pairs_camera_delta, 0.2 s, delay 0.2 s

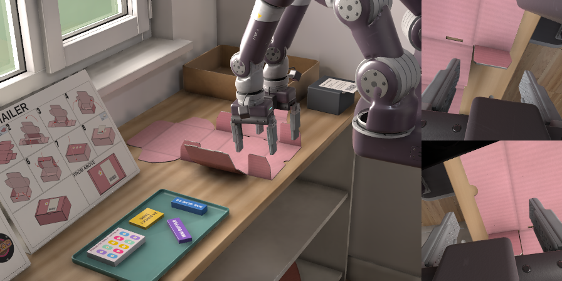R 177 -24 1870, 7 92 39, -85 -15 51, 94. L 114 17 1769, 12 91 40, 91 6 -42, 80. Base. Camera 877, -2 -90 -44

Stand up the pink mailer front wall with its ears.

R: position x=+0 y=+10 z=-7 rotation rx=+0.2 ry=-3.3 rz=-1.5 | L: position x=+5 y=+4 z=+3 rotation rx=-0.2 ry=+3.2 rz=+1.8 | base forward=+0 left=+0 turn_left=+0.0
